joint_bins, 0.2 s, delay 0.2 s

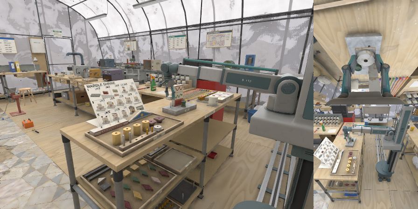R joints -8 96 128 129 -11 -98 101, 753 52 1003, -2 -19 -98, 100 -8 0, 49. Torso joints 661. Base. Camera -16 1086 1294, 64 -72 -27, -75 -66 0

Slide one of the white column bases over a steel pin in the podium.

128 126 128 128 128 130 128 103 128 128 128 128
